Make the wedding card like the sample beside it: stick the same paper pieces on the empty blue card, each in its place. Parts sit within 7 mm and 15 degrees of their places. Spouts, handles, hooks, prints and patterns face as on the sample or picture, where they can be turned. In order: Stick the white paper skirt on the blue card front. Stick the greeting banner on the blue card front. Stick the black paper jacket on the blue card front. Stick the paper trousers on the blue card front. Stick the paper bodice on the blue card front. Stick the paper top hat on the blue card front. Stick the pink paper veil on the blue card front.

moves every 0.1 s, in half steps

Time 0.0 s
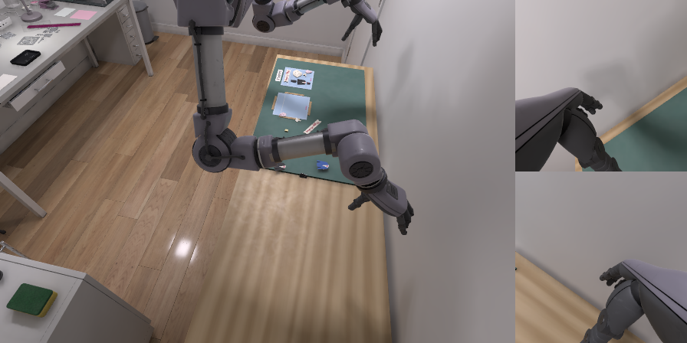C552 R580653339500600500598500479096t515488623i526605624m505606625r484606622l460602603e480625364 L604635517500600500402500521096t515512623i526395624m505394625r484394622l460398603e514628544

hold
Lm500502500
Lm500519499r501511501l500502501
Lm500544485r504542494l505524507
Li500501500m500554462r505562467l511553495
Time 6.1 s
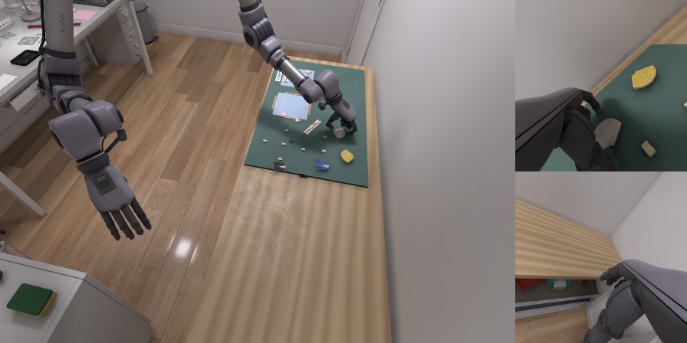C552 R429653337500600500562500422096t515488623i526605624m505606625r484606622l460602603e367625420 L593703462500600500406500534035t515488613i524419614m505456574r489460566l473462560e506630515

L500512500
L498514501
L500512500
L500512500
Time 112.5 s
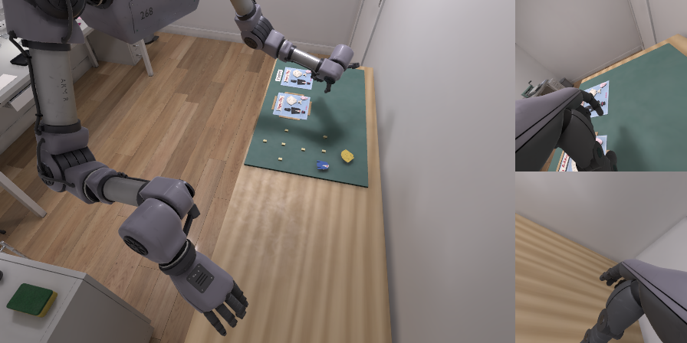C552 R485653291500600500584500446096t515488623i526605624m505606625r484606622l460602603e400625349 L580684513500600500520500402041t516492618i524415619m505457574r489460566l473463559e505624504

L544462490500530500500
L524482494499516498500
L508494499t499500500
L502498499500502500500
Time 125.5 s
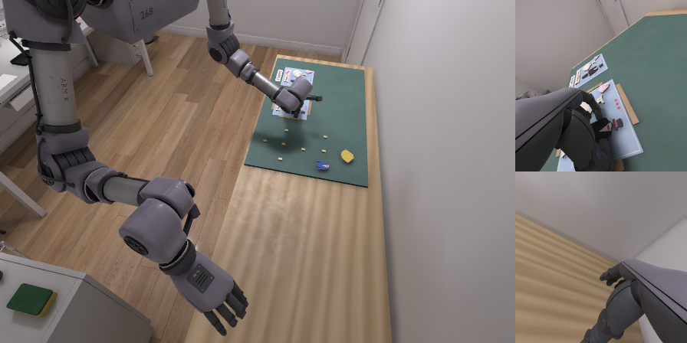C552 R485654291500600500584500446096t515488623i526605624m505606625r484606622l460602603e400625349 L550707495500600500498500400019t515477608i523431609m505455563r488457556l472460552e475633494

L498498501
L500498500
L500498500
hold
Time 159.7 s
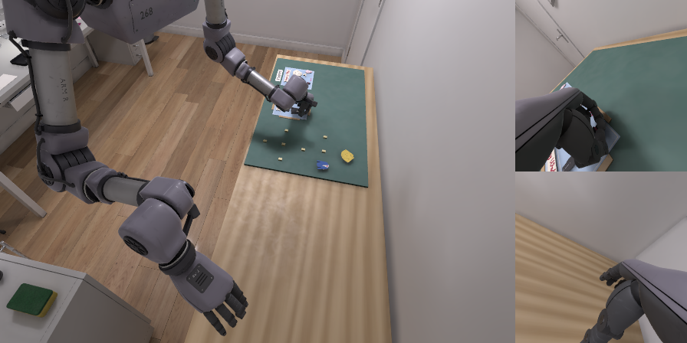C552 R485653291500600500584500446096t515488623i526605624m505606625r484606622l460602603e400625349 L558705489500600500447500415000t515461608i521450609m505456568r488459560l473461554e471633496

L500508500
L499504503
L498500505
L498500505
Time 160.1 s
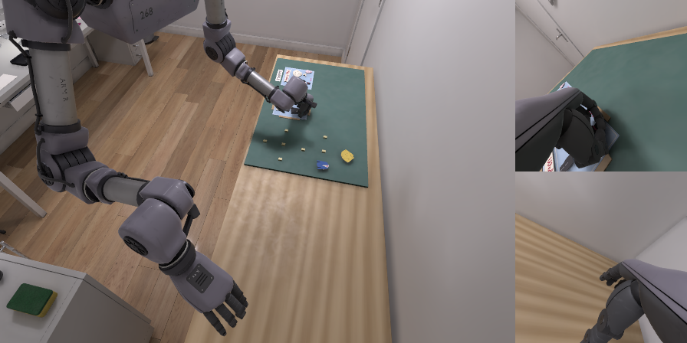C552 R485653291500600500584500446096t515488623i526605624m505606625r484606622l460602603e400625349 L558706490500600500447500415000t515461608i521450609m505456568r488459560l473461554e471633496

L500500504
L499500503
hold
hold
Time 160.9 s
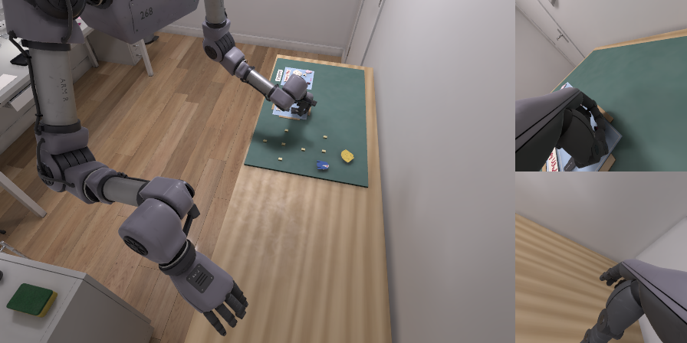C552 R485653291500600500584500446096t515488623i526605624m505606625r484606622l460602603e400625349 L558704490500600500447500415000t515461608i521450609m505456568r488459560l473461554e471633497

L486490504500490500500
L463494516500474500500
L439496526500460500500
L428500531500452500500
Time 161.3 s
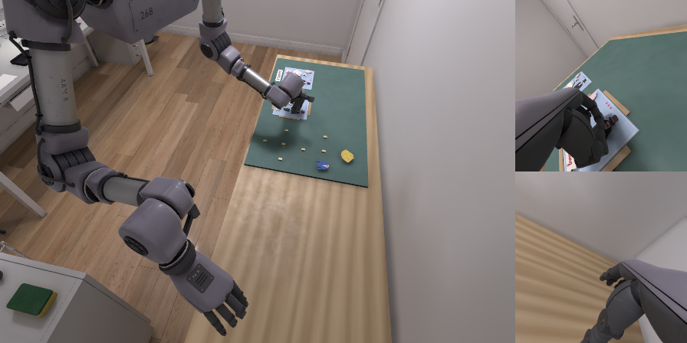C552 R485653291500600500584500446096t515488623i526605624m505606625r484606622l460602603e400625349 L549703493500600500466500406000t515461608i521450609m505456568r488459560l473461554e467632498

L432506529500452500500
L450508521500464500500
L472506512500480500500
L489506505
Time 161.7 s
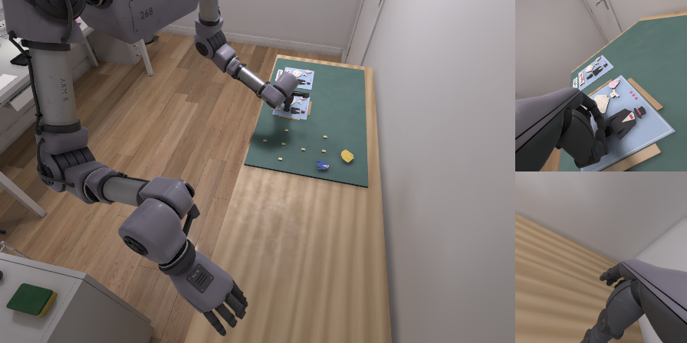C552 R485653291500600500584500446096t515488623i526605624m505606625r484606622l460602603e400625349 L540704497501600500487500401000t515461608i521450609m505456568r488459560l473461554e463632499

L496510502
L498512501
L499514498
L497514499
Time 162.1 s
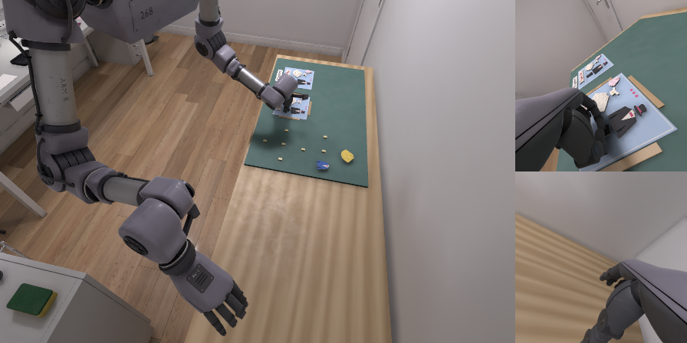C552 R485653291500600500584500446096t515488623i526605624m505606625r484606622l460602603e400625349 L540706497501600500487500401000t515461607i521451608m505456568r488459560l473461554e463632499

L496516500t501496499i500503499
L496516500i500504499m500500498r500499499l500500499
Lr500499498l500499499
Lm500500498l500499498
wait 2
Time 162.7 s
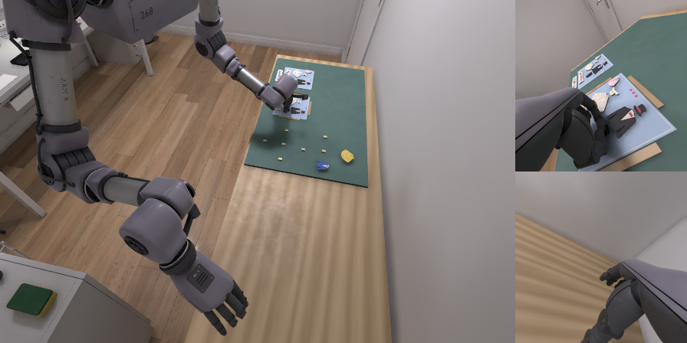C552 R485654291500600500584500446096t515488623i526605624m505606625r484606622l460602603e400625349 L540706497501600500487500401000t515460606i521451607m505456565r488458558l472460552e463632499

L496512500
L496508500
L497506499
L497504499m500499499r500500499
hold
L498502501m500500499
hold
L500502500
L500500500
hold
L500500500
L500498500
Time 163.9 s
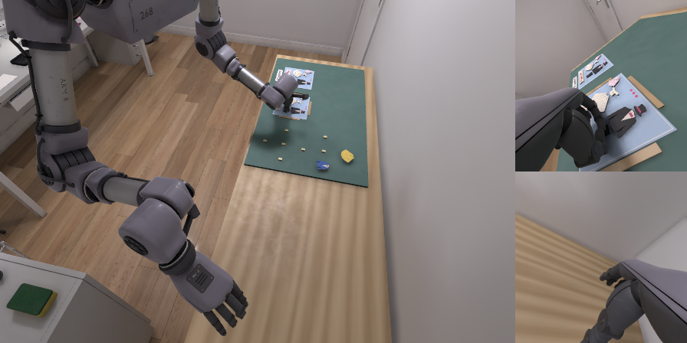C552 R485653291500600500584500446096t515488623i526605624m505606625r484606622l460602603e400625349 L540706497501600500487500401000t515460607i521451608m505456564r488458557l472460552e463632499

L500496500
L500494500
hold
hold
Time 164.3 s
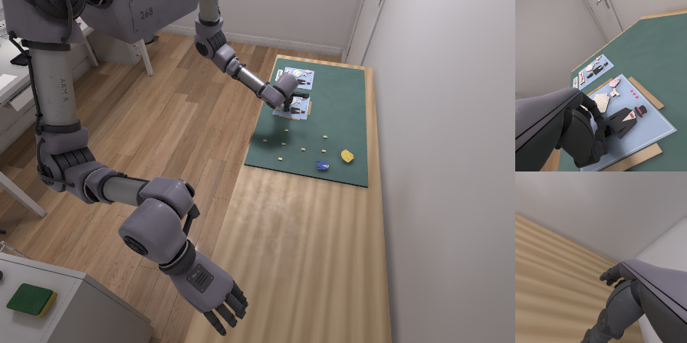C552 R485653291500600500584500446096t515488623i526605624m505606625r484606622l460602603e400625349 L540705497500600500487500401000t515460607i521451609m505456564r488458557l472460552e463632499

hold
L500496500t502498499i500501499m500500501r500500501
L500492500t501503500i500494500m500501504r500501504l500501503
L498492501t500510502i501487501m500501508r500502507l501502506
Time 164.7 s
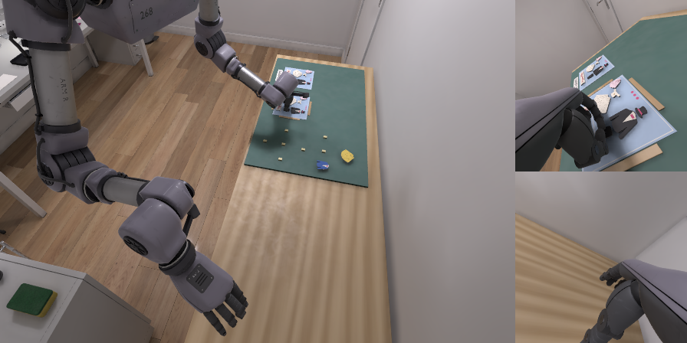C552 R485653291500600500584500446096t515488623i526605624m505606625r484606622l460602603e400625349 L540704497501600500487500401000t515461607i521449609m505456566r488459559l472461553e463631500

L496496500t500511501i501486501m500501508r500502507l501502506
L493500499m500500506l500501504
L495504498501498502500r500500502l500500502
L497504499
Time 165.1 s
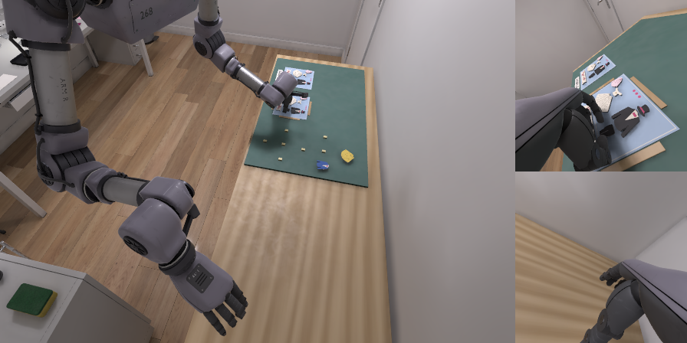C552 R485653291500600500584500446096t515488623i526605624m505606625r484606622l460602603e400625349 L539704497500600500488500401010t515471608i522436610m505457574r489460566l473463559e462631500

L500502500500500500500
hold
L498502501
L500508500
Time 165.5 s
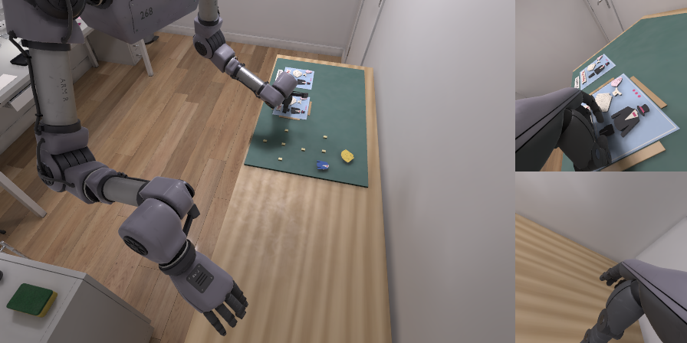C552 R485653291500600500584500446096t515488623i526605624m505606625r484606622l460602603e400625349 L538704497500600500487500401010t515472608i522436610m505457575r489460566l473462559e462631499

L500512500
L500512500
L501506497
L500504496
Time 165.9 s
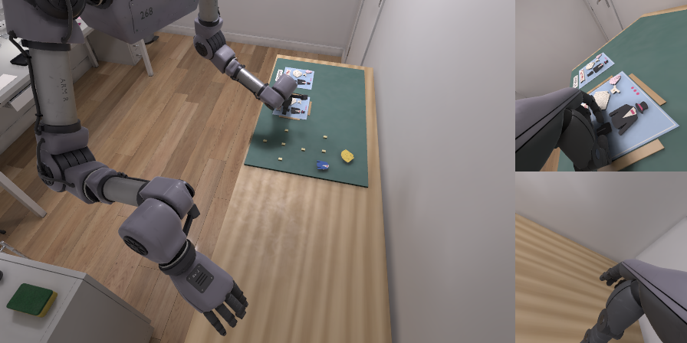C552 R485653291500600500584500446096t515488623i526605624m505606625r484606622l460602603e400625349 L539706497500600500487500401010t515472608i522436610m505457575r489460566l473462559e462632499

hold
L498500496
hold
L499500498
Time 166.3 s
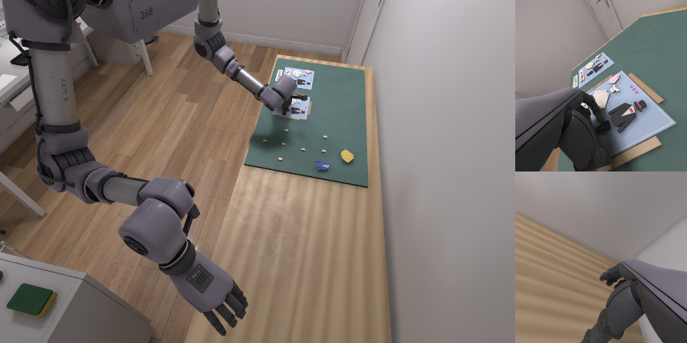C552 R485653291500600500584500446096t515488623i526605624m505606625r484606622l460602603e400625349 L538706496500600500487500401010t515472608i522436610m505457575r489460566l473462559e462632498

hold
hold
L499500498
hold
L499500498
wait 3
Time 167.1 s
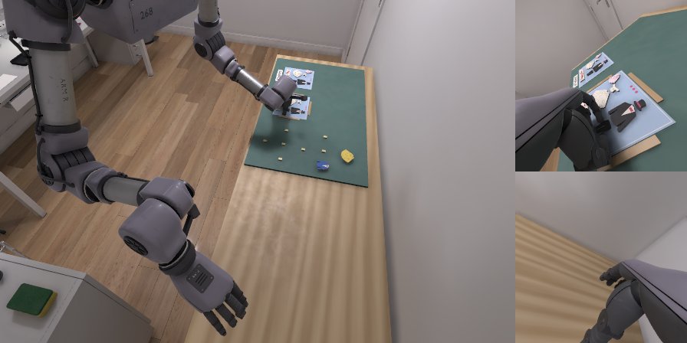C552 R485653291500600500584500446096t515488623i526605624m505606625r484606622l460602603e400625349 L538706496500600500487500401010t515472608i522435610m505457575r489460566l473462559e462632498

L501500497
hold
hold
hold
L499490503
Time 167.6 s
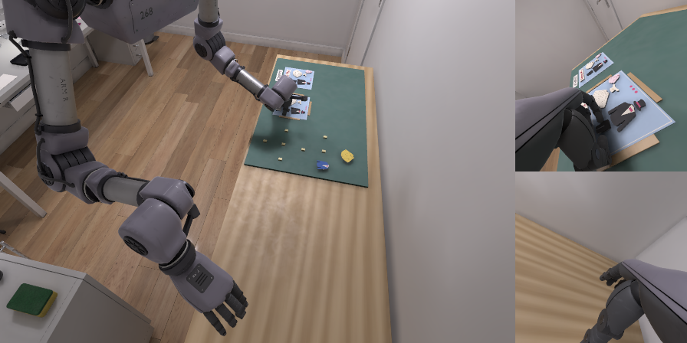C552 R485653291500600500584500446096t515488623i526605624m505606625r484606622l460602603e400625349 L538706496500600500487500401010t515472608i522435610m505457575r489460566l473462559e462632497

L502482504
L508484503
L517492499
L541496493
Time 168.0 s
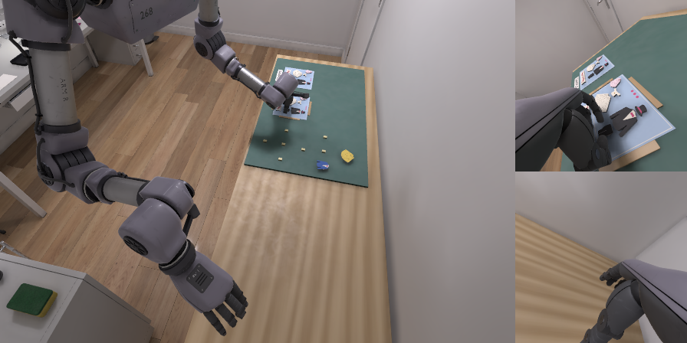C552 R485654291500600500584500446096t515488623i526605624m505606625r484606622l460602603e400625349 L540703496500600500487500401010t515472608i522435610m505457575r489460566l473462559e463632498

L563498490
L578500488
L574502490
L551504491
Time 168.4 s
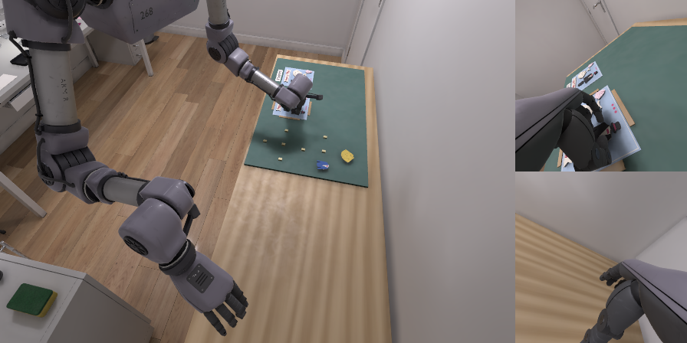C552 R485653291500600500584500446096t515488623i526605624m505606625r484606622l460602603e400625349 L554704494500600500487500401010t515472608i522435610m505457575r489460566l473462559e476633494

L528504494
L510510498
L503514501
L498512501
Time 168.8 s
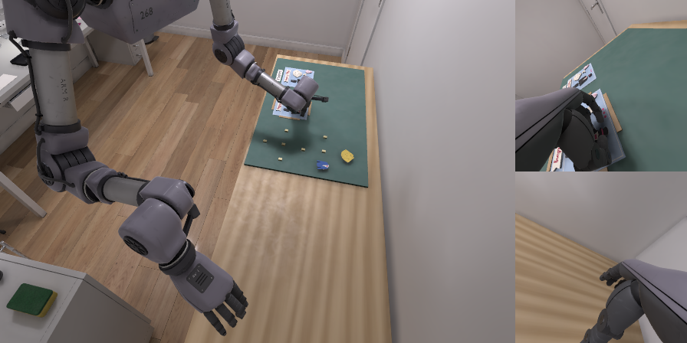C552 R485653291500600500584500446096t515488623i526605624m505606625r484606622l460602603e400625349 L557705493500600500487500401010t515472608i522435610m505457575r489460566l473462559e480633492

L500506500
L499502503
L498500505
L498500505
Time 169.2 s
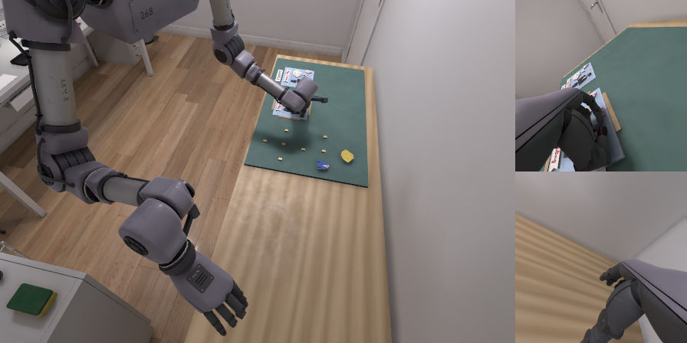C552 R485653291500600500584500446096t515488623i526605624m505606625r484606622l460602603e400625349 L557706494500600500487500401010t515472608i522435610m505457575r489460566l473462559e479633493

L500500504
hold
hold
hold
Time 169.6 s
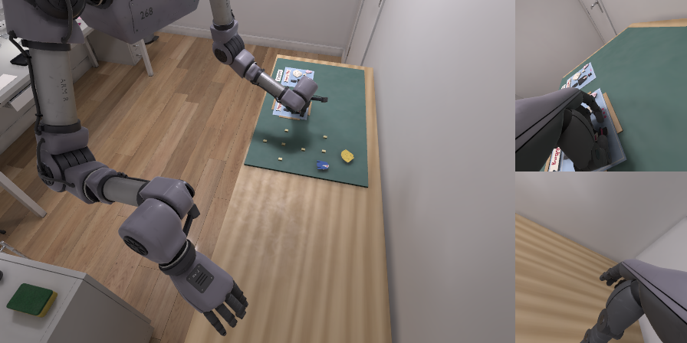C552 R485653291500600500584500446096t515488623i526605624m505606625r484606622l460602603e400625349 L557706494500600500487500401010t515472608i522435610m505457575r489460566l473462559e479633493

L499492498t501496500i500502500
L500482496t500493500i499505500
Lt500494500
Lt500497500i500505500
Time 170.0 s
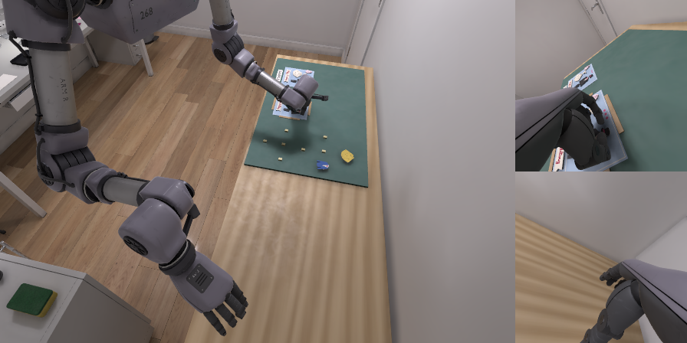C552 R485653291500600500584500446096t515488623i526605624m505606625r484606622l460602603e400625349 L557704494500600500487500401003t515466608i522440610m505457575r489460566l473462559e479633493

L501502502t500499500i499505500
Lt500499500i499505500
Lt500498500i499505500
Lt500496500i499505500
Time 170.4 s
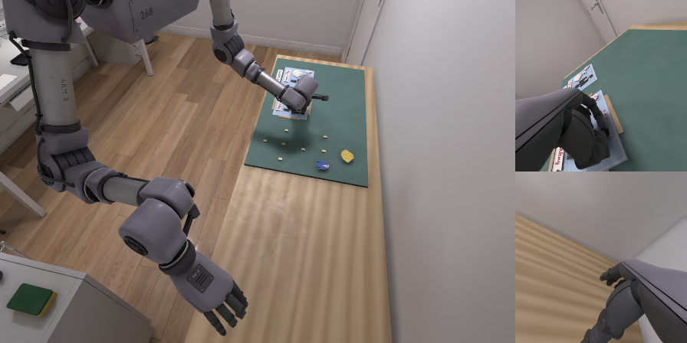C552 R485653291500600500584500446096t515488623i526605624m505606625r484606622l460602603e400625349 L557704494500600500487500401000t515464609i522446610m505457575r489460566l473462559e479633493

Lt500496500i500505500
L500502500t500496500
L500506500t500496500
L500508500t500499499i500502499
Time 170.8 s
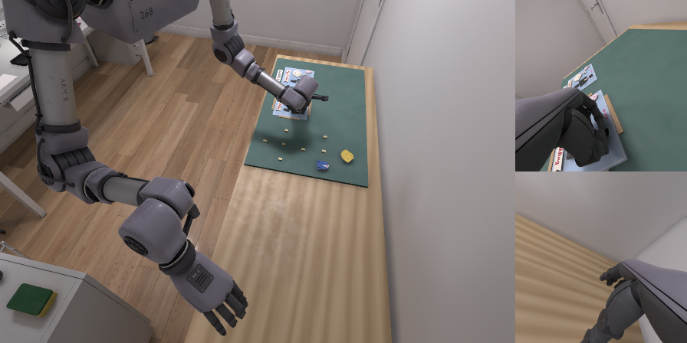C552 R485653291500600500584500446096t515488623i526605624m505606625r484606622l460602603e400625349 L557705494500600500487500401000t515460609i521449610m505457575r489460566l473462559e479633493

L500508500t501498498i500503498m500500498r500499498l500500499
L497508499t501498498m500500497r500500497l500500498
L497508499t501496498i500504497m500500497r500500497l500500497
L497508499m500500497r500500497
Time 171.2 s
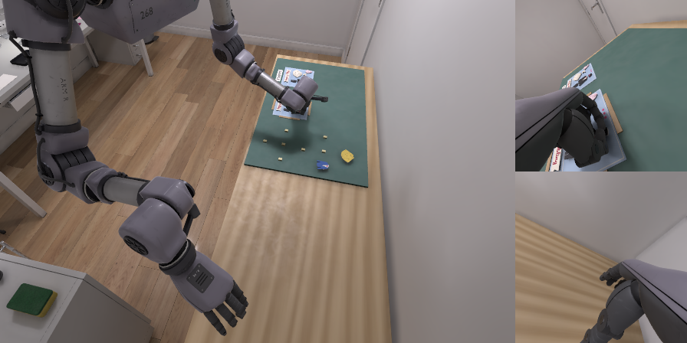C552 R485654291500600500584500446096t515488623i526605624m505606625r484606622l460602603e400625349 L557705494500600500487500401000t515460608i521450609m505457572r489460564l473462558e479633493

L497508499m500500497r500500497l500500498
Lm500500497r500500497l500500498
Lm500500497r500499497l500500498
Lm500500497l500499498
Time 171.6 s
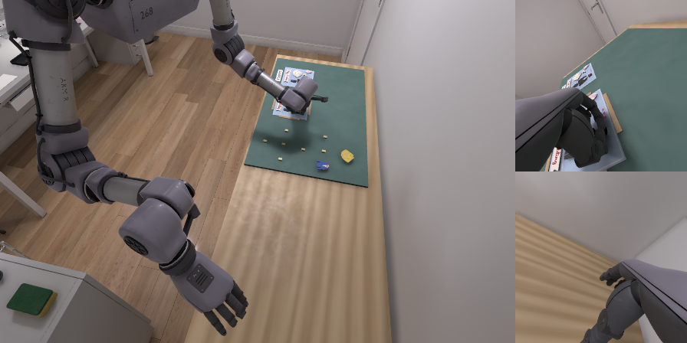C552 R485654291500600500584500446096t515488623i526605624m505606625r484606622l460602603e400625349 L557706494500600500487500401000t515460607i521450609m505457568r489460560l473462555e479633493

hold
Lm500499498r500499499l500499498
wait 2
L497506499
L497504499
hold
L497502499m500500499l500499500
hold
L500502500
hold
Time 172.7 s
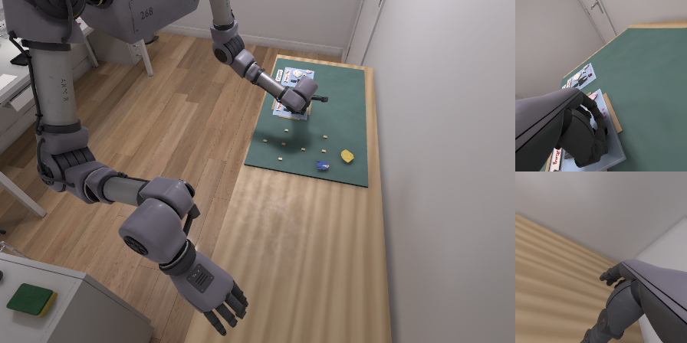C552 R485653291500600500584500446096t515488623i526605624m505606625r484606622l460602603e400625349 L557706494500600500487500401000t515460608i521450609m505456564r488458558l472460552e479633493

L500500500
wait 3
L500498500
L500496500
L500496500
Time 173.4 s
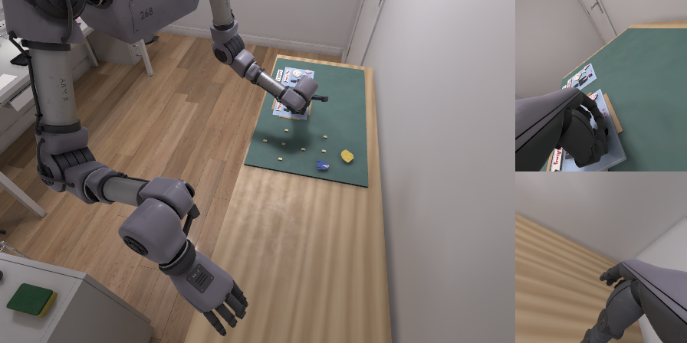C552 R485653291500600500584500446096t515488623i526605624m505606625r484606622l460602603e400625349 L557705494500600500487500401000t515460608i521450609m505456564r488458558l472460552e479633493

hold
hold
hold
L500494500
L500492500
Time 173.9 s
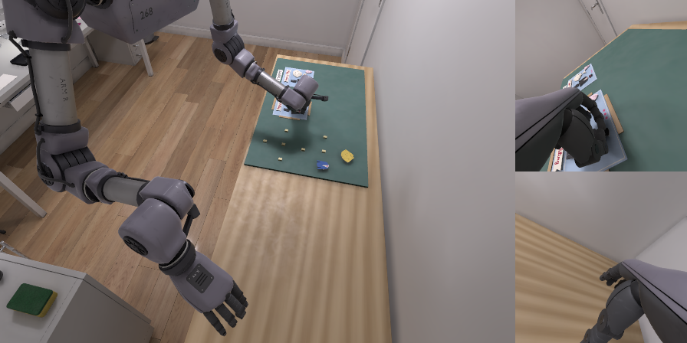C552 R485653291500600500584500446096t515488623i526605624m505606625r484606622l460602603e400625349 L557704494500600500487500401000t515460608i521450609m505456564r488458558l472460552e479633493

L499492498498504501500t501498499i500502499m500500501
L500496496498512501500m500500502r500500501l500501501
L501496491500526500500m500500503r500501502l500501502
L502498484500542500500
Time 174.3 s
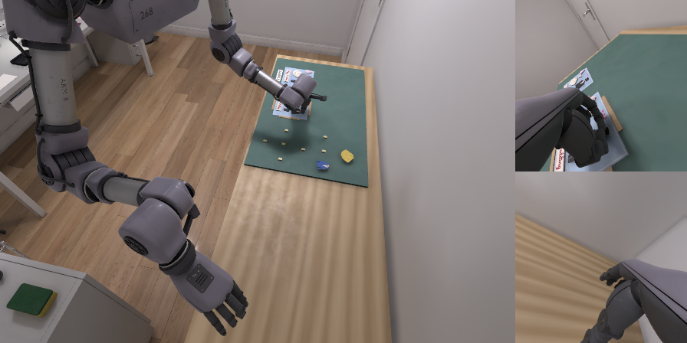C552 R485653291500600500584500446096t515488623i526605624m505606625r484606622l460602603e400625349 L558703493500600500475500403000t515460608i521450609m505456567r488459559l473461554e477633494

L501500482500548500500
L503504481500548500500r500500501l500500501
L503504486499536498500t500499499m500501501
L501504491499520498500
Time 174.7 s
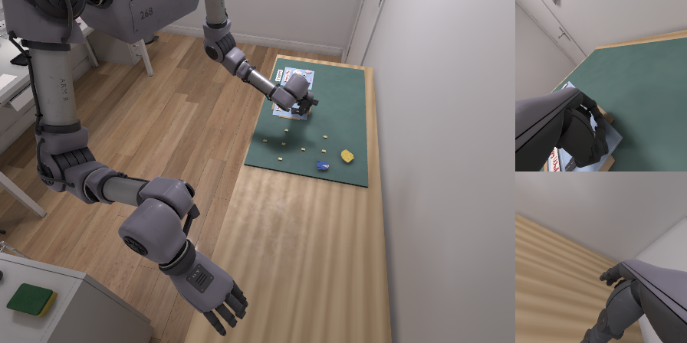C552 R485653291500600500584500446096t515488623i526605624m505606625r484606622l460602603e400625349 L558704489500600500448500415000t515460608i521450609m505456568r488459560l473461555e471633496

L499508498
L500514500500502500500
L500512500
L500508500
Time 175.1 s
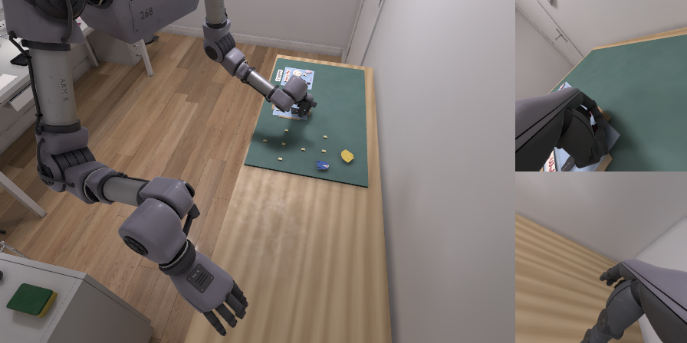C552 R485653291500600500584500446096t515488623i526605624m505606625r484606622l460602603e400625349 L558706489500600500446500416000t515461608i521450609m505457568r488459560l473461555e471633496

L499504503
L500500504
L498498505
L500500504
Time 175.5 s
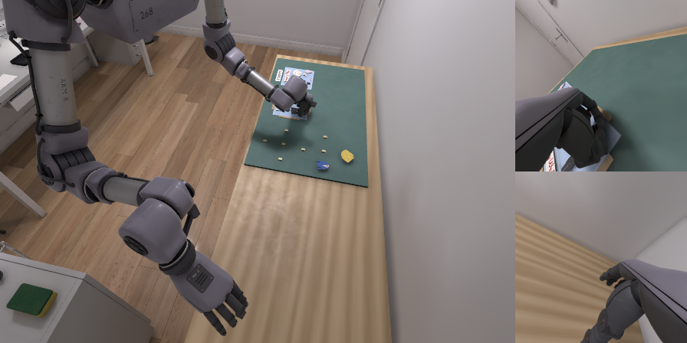C552 R485653291500600500584500446096t515488623i526605624m505606625r484606622l460602603e400625349 L558706490500600500446500416000t515461608i521450609m505457568r488459560l473461555e471633496

hold
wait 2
L498500501
L499500503
Li500501499
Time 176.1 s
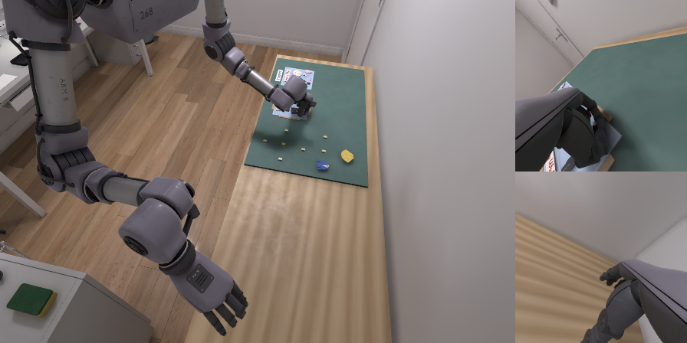C552 R485653291500600500584500446096t515488623i526605624m505606625r484606622l460602603e400625349 L558706490500600500446500416000t515461608i521451609m505457568r488459560l473461555e471633497

hold
hold
L499492498t501499500i500500499r500500501
L500484496t500504501i500494501m500500503r500501503l500501502
L501486497500496500500t500510501i501487501m500500505r500501505l500501504
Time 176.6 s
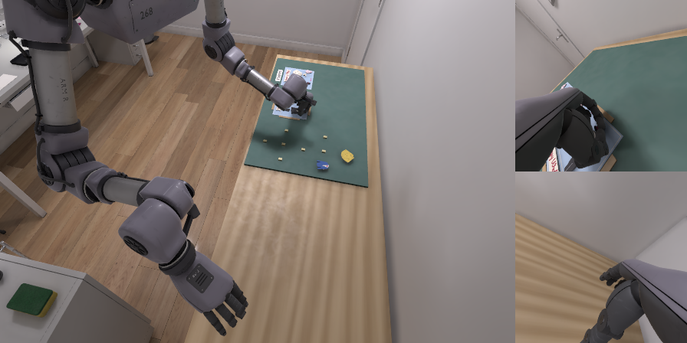C552 R485653291500600500584500446096t515488623i526605624m505606625r484606622l460602603e400625349 L558704490500600500447500415000t515463608i521447609m505457570r489460562l473462556e471633497

L500492500500490500500t500511501i501486501m500500505r500501505l500501504
L497496503500474500500i501491500r500500503
L496498506500458500500t500503500i500497500
L494500511500442500500m500500501
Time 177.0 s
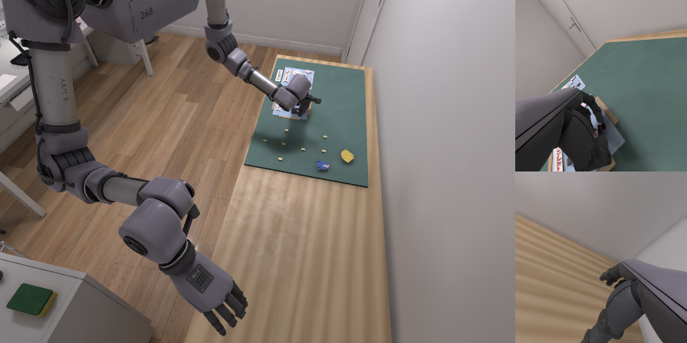C552 R485653291500600500584500446096t515488623i526605624m505606625r484606622l460602603e400625349 L557703491500600500466500406011t515472609i522435610m505457574r489460566l473463559e473633495

L495500513500432500500
L492502512501434502500
L495502509501446502500
L496502506501464502500
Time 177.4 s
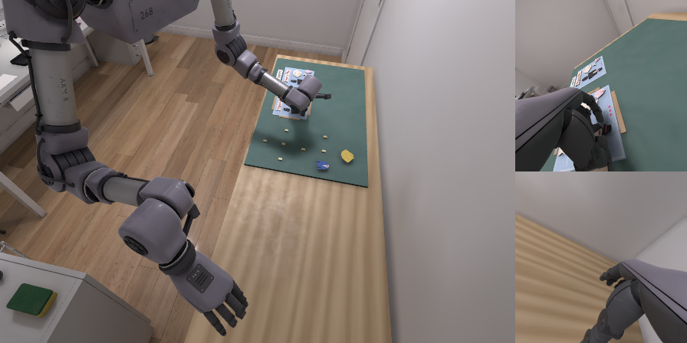C552 R485653291500600500584500446096t515488623i526605624m505606625r484606622l460602603e400625349 L556704493500600499508499400011t515472608i522435610m505457574r489460566l473463559e482633492

L498502505501482502500
L499508503500494500500
L500514500
L500512500
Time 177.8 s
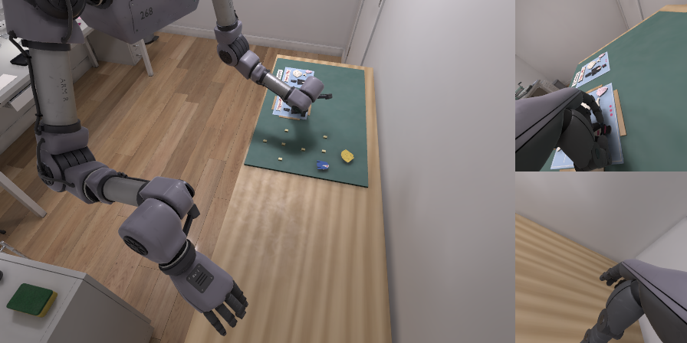C552 R485654291500600500584500446096t515488623i526605624m505606625r484606622l460602603e400625349 L556706494500600500513500401011t515472608i522435610m505457574r489460566l473463559e484633491

L499508498
L501504497
L502502495
L502500495
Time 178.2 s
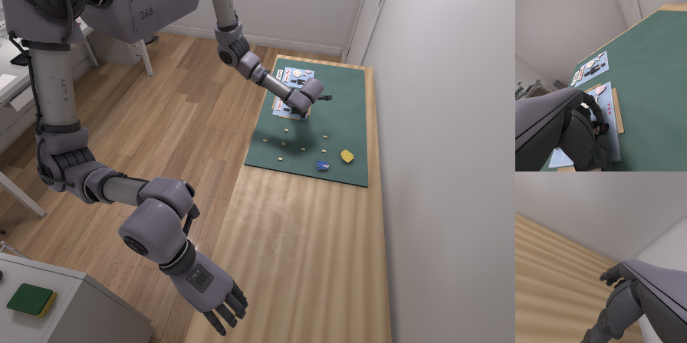C552 R485653291500600500584500446096t515488623i526605624m505606625r484606622l460602603e400625349 L556706493500600500513500401011t515472608i522435610m505457574r489460566l473463559e484633490

L500500496
hold
hold
hold
L501488502
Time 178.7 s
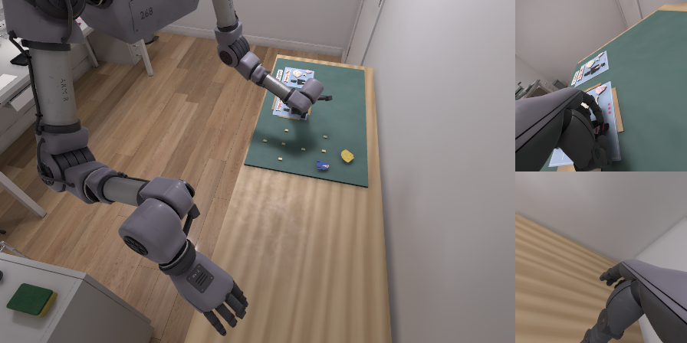C552 R485653291500600500584500446096t515488623i526605624m505606625r484606622l460602603e400625349 L556706493500600500513500401011t515472608i522435610m505457574r489460566l473463559e484633489

L500480504
L498484510
L495494518
L492496538
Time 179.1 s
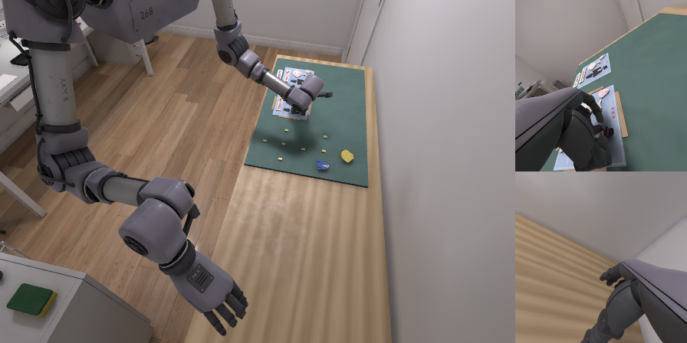C552 R485653291500600500584500446096t515488623i526605624m505606625r484606622l460602603e400625349 L555704494500600500513500401011t515472608i522435610m505457574r489460566l473463559e483633492

L491496560
L488500573
L489504570
L492504547
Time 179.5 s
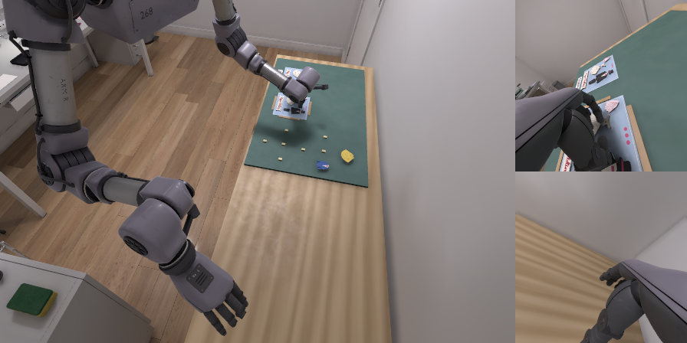C552 R485654291500600500584500446096t515488623i526605624m505606625r484606622l460602603e400625349 L553703507500600500513500401011t515472608i522435610m505457574r489460566l473463559e481631504

L497504528
L498508510
L499512503
L500512500
